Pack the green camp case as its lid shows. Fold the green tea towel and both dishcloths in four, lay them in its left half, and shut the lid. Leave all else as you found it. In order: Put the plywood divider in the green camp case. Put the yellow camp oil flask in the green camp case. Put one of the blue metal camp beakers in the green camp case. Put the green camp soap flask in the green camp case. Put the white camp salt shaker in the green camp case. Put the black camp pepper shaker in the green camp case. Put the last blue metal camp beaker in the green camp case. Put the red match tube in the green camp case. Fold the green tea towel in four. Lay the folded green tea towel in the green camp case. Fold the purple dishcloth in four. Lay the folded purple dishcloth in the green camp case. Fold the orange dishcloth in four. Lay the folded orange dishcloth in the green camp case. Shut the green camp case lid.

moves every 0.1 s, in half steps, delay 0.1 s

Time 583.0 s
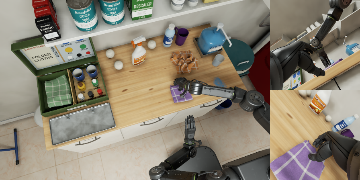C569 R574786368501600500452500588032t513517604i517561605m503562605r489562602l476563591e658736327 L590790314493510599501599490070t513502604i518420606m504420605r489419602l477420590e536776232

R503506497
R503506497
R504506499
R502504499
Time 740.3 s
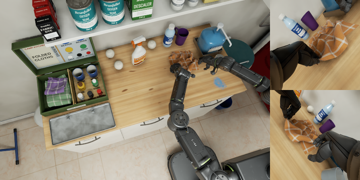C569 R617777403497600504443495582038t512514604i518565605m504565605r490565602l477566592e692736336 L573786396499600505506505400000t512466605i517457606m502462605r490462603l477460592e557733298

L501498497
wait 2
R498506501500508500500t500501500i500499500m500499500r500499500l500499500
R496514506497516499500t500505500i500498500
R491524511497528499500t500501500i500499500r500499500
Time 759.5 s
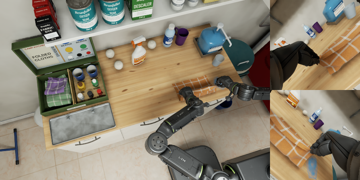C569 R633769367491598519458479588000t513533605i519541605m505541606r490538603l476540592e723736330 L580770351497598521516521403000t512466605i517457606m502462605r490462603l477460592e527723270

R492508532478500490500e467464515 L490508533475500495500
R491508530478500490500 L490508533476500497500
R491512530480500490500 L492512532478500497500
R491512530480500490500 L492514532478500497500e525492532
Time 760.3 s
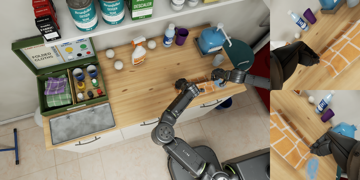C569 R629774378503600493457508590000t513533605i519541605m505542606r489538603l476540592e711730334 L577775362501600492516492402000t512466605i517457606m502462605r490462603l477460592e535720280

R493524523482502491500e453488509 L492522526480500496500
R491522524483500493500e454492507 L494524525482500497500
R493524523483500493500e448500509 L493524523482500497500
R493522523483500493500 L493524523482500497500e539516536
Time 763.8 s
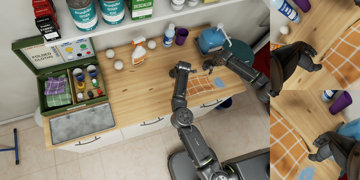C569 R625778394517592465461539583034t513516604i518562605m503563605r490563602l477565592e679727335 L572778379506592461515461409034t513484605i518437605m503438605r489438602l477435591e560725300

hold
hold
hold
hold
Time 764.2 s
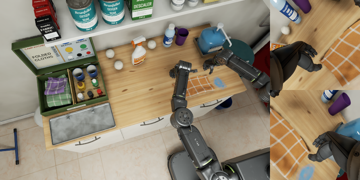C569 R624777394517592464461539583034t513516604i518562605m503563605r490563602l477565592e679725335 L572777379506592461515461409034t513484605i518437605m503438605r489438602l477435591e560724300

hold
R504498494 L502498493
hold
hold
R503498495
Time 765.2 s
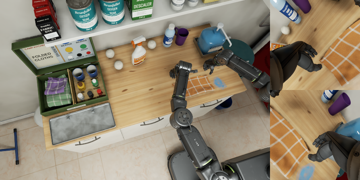C569 R625777393517592465460539583034t513516604i518563605m503563605r490563602l477565592e681725335 L572777378506592462515462409035t513484605i518437605m503437605r489437602l477435591e558724299

R491482480514474510500t500483500i500517500m500516500r500516500l500514497 L474468433533502504500e393476417
R491482478516472511500t500482499i500516500m500517500r500517500l500514495 L472466427535504503500e398476407
R489482478516470511500t500485499i500511500m500514500l500511495 L475468424537504503500
R489486478514468512500i500508499m500509500r500508500 L479474425537504503500
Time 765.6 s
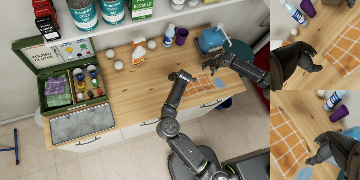C569 R623774391516595475447530579070t512498605i518582606m503581605r490581603l476581589e688724336 L567772368503598479514479403040t513487605i518435605m503435605r489434602l477433591e539720285

R486490477512466511500r500505500 L486478427537504505500
R484496476509464510500 L494486430535504505500
R482498477508462510500 L502492434535504503500
R480500477506462511500 L507500437535502503500
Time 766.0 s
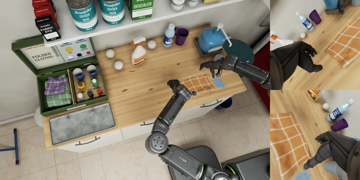C569 R620772387514598486430520568081t512490603i518589604m503589605r490590602l476588586e694724337 L564768357500600502512502401040t513487605i518435605m503435605r489434602l477433591e526720268

R480504477506460511500 L511502437535502503500
R480506477506460511500 L513504437535502503500
R479508475505460509500e499514498 L515504438535504503500
R479508475505460509500 L518506439537504503500
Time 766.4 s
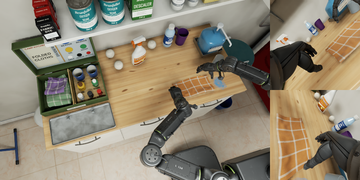C569 R616773384511599493414513550081t512490603i518589604m503590605r490591602l476588586e695727336 L565769346497597524510524404040t513487605i518435605m503435605r489434602l477433591e520724255

R479508475505460509500 L521508443537504503500
R480510477503462510500 L527514443539502502500
R480512479502462508500 L532514445539502504500
R481514481500464506500 L537516446541502503500
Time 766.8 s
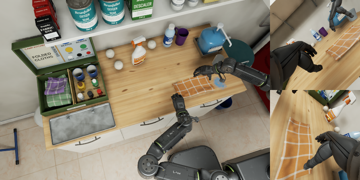C569 R612775380507600498404507528081t512490603i518589604m503590605r490591602l476588586e695730336 L568770337496589545508545411040t513487605i518435605m503435605r489434602l477433591e517730244

R481516481500462506500 L540518449541502503500
R481516481500462506500 L541520451543502503500e505542496
R481516481502462506500 L542522455543502503500e508548506
R484516482502464506500 L543522458543502503500
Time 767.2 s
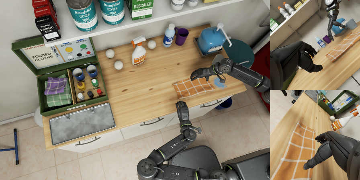C569 R608778377503600499400503505081t512490603i518589604m503590605r490591602l476588586e691734336 L575773328495575566506566425040t513487605i518435605m503435605r489434602l477433591e517738240

R485516486500466506500 L541526463541502503500
R487520487499474504500 L541528470541500503500e521574512
R490522489499482503500 L536532475542500505500e528580510
R492522490501486502500 L536534482544500505500e534586508
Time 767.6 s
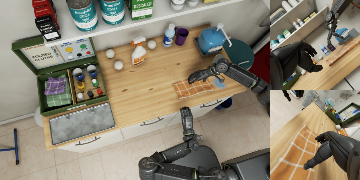C569 R605781375500600500401500484081t512490603i518589604m503590605r490591602l476588586e686738335 L582777322494556583504583444040t513487605i518435605m503435605r489434602l477433591e520748242

R493522492501488502500 L534536487543500503500e538584506
R496522493501488502500 L533534491543500503500e545588496
R496520495501488502500 L530532494541498503500e549588484
R498518494500490500500 L525530494537498503500e548578478
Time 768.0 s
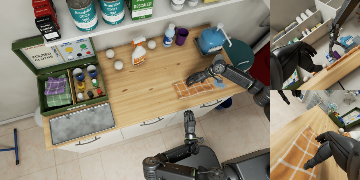C569 R603785373499600500403499476081t512490603i518589604m503590605r490591602l476588586e683740334 L587782320493533594503594467040t513487605i518435605m503435605r489434602l477433591e526763243

R498516494500492500500 L522526495530498503500e544564479
R499516496 L517522494520500502500e533546485
R499514498 L514516498511500503500e524532490
R501514497 L511512496507500502500e517520494
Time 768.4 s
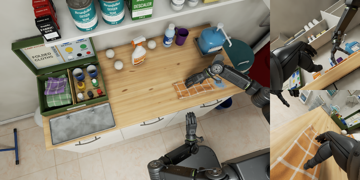C569 R602788373499600500404499471081t512490603i518589604m503590605r490591602l476588586e680742334 L591786320492514599501599486040t513487605i518435605m503435605r489434602l477433591e534775239

R501510497 L508508498506500500500e513516496
R503508497 L506506498e511512494
R501506497 L506504498504500501500e510512492
hold
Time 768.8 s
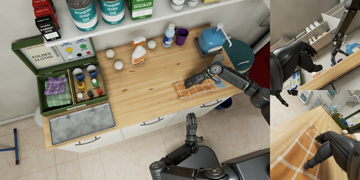C569 R602791373499600500404499471081t512490603i518589604m503590605r490591602l476588586e680743333 L592788320492510599501600490040t513487605i518435605m503435605r489434602l477433591e537778238

hold
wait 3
R504498499 L502500499
R504498501 L501500502
hold
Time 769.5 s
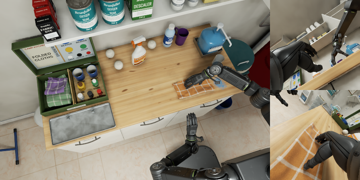C569 R602791373499600500404499471081t512490603i518589604m503590605r490591602l476588586e679743333 L592789320491509599501600492040t513487605i518435605m503435605r489434602l477433591e537779237

hold
hold
R501498497
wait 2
R501502497
R501504497
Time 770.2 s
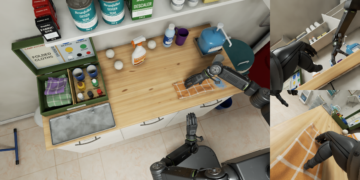C569 R602791373499600500404499471081t512490603i518589604m503590605r490591602l476588586e679743333 L592789320491508599501600492040t513487605i518435605m503435605r489434602l477433591e538779237

R503506497
R503506497
R504506499
R502504499
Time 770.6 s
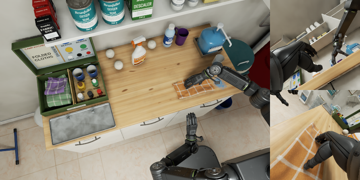C569 R602792373499600500404499471081t512490603i518589604m503590605r490591602l476588586e679744333 L592789320491508599501600492040t513487605i518435605m503435605r489434602l477433591e538779237

R501504497
R501506497
L502498499
R502504499
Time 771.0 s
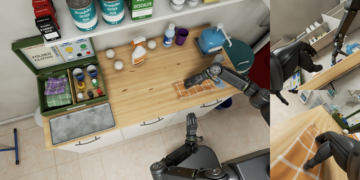C569 R602793373498600500404498471081t512489603i518589604m503590605r490591602l476588586e679744333 L592789320491508599501600492040t513487605i518435605m503435605r489434602l477433591e538779237

hold
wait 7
R499504496500502500500t500501499m499499500
R490502495500512500500t500501500
R482502491499524498500t501502500
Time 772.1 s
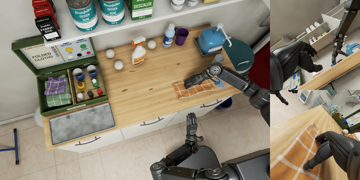C569 R602793373498600500404498472081t513489602i518589604m504589605r490591602l476588586e679744333 L592789320491508599501600492040t513487605i518435605m503435605r489434602l477433591e538779237

R478502490499532498500t501503501m499500501
R478502490499534498500t501504501
R480502490500534500500t501504501
R480504492500536500500t501504501m499501501
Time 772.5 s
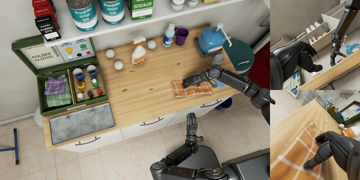C569 R598793372498600500401498490081t513492603i518589604m503589605r490591602l476588586e681744333 L593789320491508599501600492040t513487605i518435605m503435605r489434602l477433591e538779237

R480504492500536500500
R480504492500536500500m500501500
R480504492499536498500t500501500
R480502492499536498500
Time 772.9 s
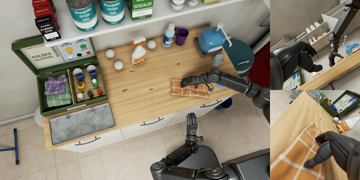C569 R595793371498600500401498511081t513493603i518589604m503590605r490591602l476588586e683744334 L593789320491508599500600492040t513487605i518435605m503435605r489434602l477433591e538779237

R482502491500536500500
R482504491500534500500t501500500
R482502491500534500500t501500500
R482502491500536500500
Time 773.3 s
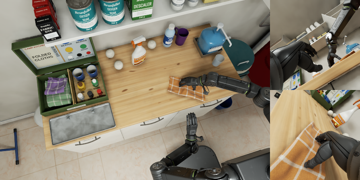C569 R591793370498600501405498532081t513493603i518589604m503590605r490591602l476588586e683742334 L592789320491508599501600492040t513487605i518435605m503435605r489434602l477433591e538779237

R483504493500536500500
R483504493500536500500
R483502493500536500500
R483502493499536498500
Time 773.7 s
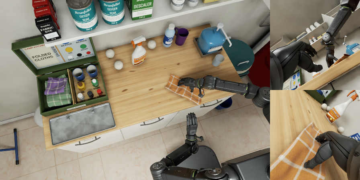C569 R588793369498600501414498551081t513492603i518589604m503590605r490591602l476588586e681741334 L592789320491508599501600492040t513487605i518435605m503435605r489434602l477433591e538779237

R483504493499534498500m500499500
R485504492500536500500
R485504492500536500500
R485502492500536500500
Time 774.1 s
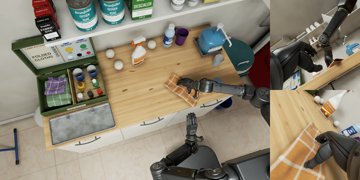C569 R585793368498600501427498568081t513492603i518589604m503589605r490591602l476588586e677741333 L592789320491508599501600492040t513487605i518435605m503435605r489434602l477433591e538779237

R485504492500536500500t502501500m500501501
R485504492500536500500
R485504492500536500500
R485504492498536501500
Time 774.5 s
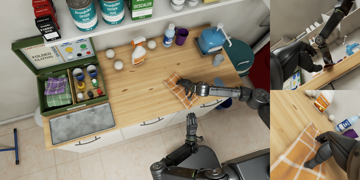C569 R582793367499600502443498582081t513493603i518589604m503590605r490591602l476588586e671741332 L592789320491508599501600492040t513487605i518435605m503435605r489434602l477433591e538779237

R483502493498534501500
R485504492497534499500
R485504494499536498500
R487502494499532498500
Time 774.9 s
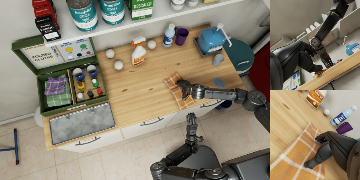C569 R580793366499600502462498592081t514493603i518589604m503590605r490591602l476588586e665741329 L592789320491508599501600492040t513487605i518435605m503435605r489434602l477433591e538779237

R492502494500522500500
R497502497m500499500
Rt500501500
Rm500498500
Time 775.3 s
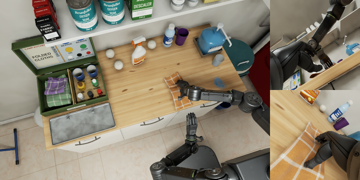C569 R578793366499600502474498596081t514493603i518589604m503591605r490591602l476588586e659742327 L592789320491508599501600492040t513487605i518435605m503435605r489434602l477433591e538779237

hold
R501502497
hold
hold
Rt500500501m500497501
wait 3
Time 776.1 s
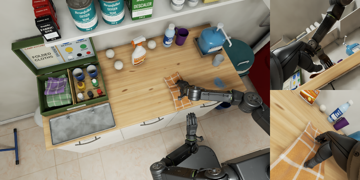C569 R578793366499600502474498596081t514493604i518589604m503590605r490591602l476588586e659741327 L592789320491508599501600492040t513487605i518435605m503435605r489434602l477433591e538779237

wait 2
Rt499500499
Rm501497500
hold
Rt500501500
Rt500501501m500497501
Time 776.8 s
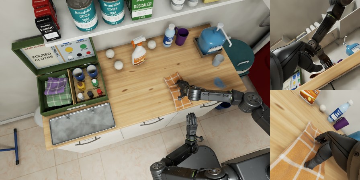C569 R578793366499600502474498596081t513493603i518589604m504589605r490591602l476588586e659742327 L592789320491508599501600492040t513487605i518435605m503435605r489434602l477433591e538779237

hold
hold
hold
Rm500498501
hold
hold
hold
hold
hold
Rm499498500
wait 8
Rm500499500 L500502506
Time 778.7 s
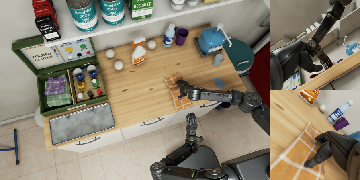C569 R578793366499600502474498596081t513494604i518589604m503589605r490591602l476588586e659741327 L592789320491508599501600492040t513487605i518435605m503435605r489434602l477433591e538779237

L498504513502500499500e508508499
Rm500499501 L495506523504498501500e516516497
L494506527504498501500e521522493
L491506530504496501500e522522495
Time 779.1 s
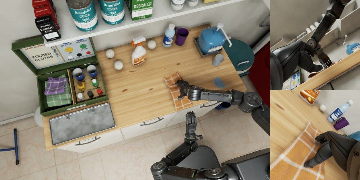C569 R578793366499600502474498596081t513494604i518589604m503589605r490591602l476588586e659741327 L592789323491507599501600493040t513487605i518435605m503435605r489434602l477433591e539780237

L491506530504496501500e522522497
L491506530e521518499
Rm500499500 L494504527502498499500e520516502
L494502521502498499500e515512501
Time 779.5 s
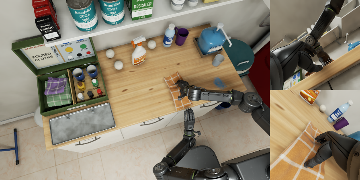C569 R578793366499600502474498596081t513494604i518589604m503589606r490591602l476588586e659742327 L590791328489504599500600496040t513487605i518435605m503435605r489434602l477433591e543784236

L496502514e513510500
Le508508499
hold
hold
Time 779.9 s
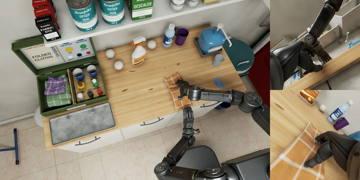C569 R578793366499600502474498596081t513494604i518589604m503589605r490591602l476588586e659741327 L589791331488504599501600496040t513487605i518435605m503435605r489434602l477433591e545786236

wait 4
R504504494
R506504485
R508504479
R510502473m500499500
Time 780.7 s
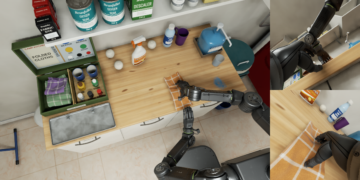C569 R578793365499600502474498596081t513495604i518589604m503590605r490591602l476588586e660742327 L589791331488504599501600496040t513487605i518435605m503435605r489434602l477433591e545786236

R510504473t500499499
R511504475
R510504473
R510502473
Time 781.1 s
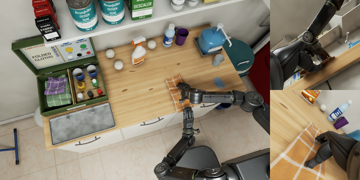C569 R580793361499600502474498596081t513495603i518589604m503590605r490591602l476588586e662742328 L589791331488504599501600496040t513487605i518435605m503435605r489434602l477433591e545786236

R510502473
R510504473
R508504479t501499500m501498501
hold
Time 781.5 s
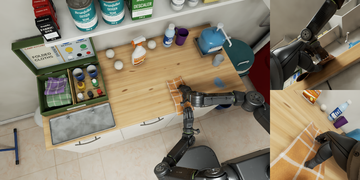C569 R581793356499600502474498596081t513494603i518589604m503591605r490591602l476588586e664743328 L589791331488504599501600496040t513487605i518435605m503435605r489434602l477433591e545786236

hold
Rm500497501
Rm500496501
hold
Rm500495501
hold
Rm499495501
hold
hold
Rm500495501
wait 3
Lt500495500i500505500m500505500r500505500l500505500
L502500499t500494500l500506500
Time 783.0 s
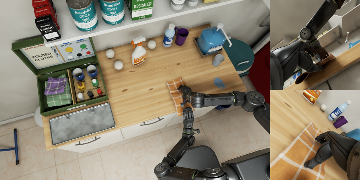C569 R581793356499600502473498596081t513493603i518589604m503590605r490591602l476588586e664743328 L589791331488504599501600496040t513487605i518435605m503435605r489434602l477433591e545786236

Li500505500m500505500r500505500l500506500e509506495
Lt500495500i500505500m500505500r500505500l500506500
Lt500496500i500505500m500505500r500505500l500505500
L502500499t500496500i500505500m500505500r500505500l500505500
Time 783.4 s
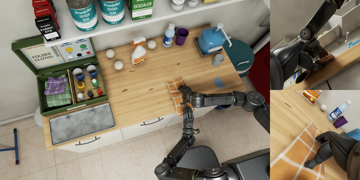C569 R581793356499600502474498596081t513493603i518589604m503590605r490591602l476588586e664743328 L589791331488504599501600496026t513480605i518442605m503442605r489441602l477441592e546787235

Lt500496500i500505500m500505500r500505500l500505500
Lt500496500i500505500m500505500r500505500l500505500
Lt500496500i500505500m500505500r500505500l500505500
Lt500495500i500505500m500505500r500505500l500505500
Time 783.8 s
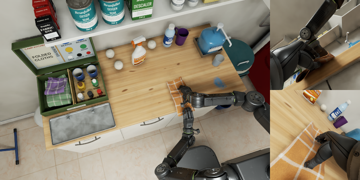C569 R581793356499600502474498596081t513493603i518589604m503590605r490591602l476588586e664743328 L589791331488504599501600496015t513475605i518448605m503448605r489447602l476447592e546787235

Lt500495500i500506500m500505500r500505500l500505500
Lt500495500i500506500m500506500r500505500l500505500
Lt500495500i500506500m500506500r500505500l501505500
Lt500495500i500506499m500506500r500506500l501505500
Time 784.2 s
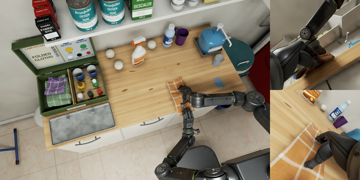C569 R581793356499600502474498596081t513493603i518589604m503590605r490591602l476588586e664743328 L589791331488504599501600496003t513470605i518454606m503454606r489454602l476453592e546787235

Lt500494500i500507499m500506500r500506500l500505500
Lt500493499m500505499r500506500l500505500
L502500499t500492499e508508493
Lt501487496i499507498m501505498e513510489
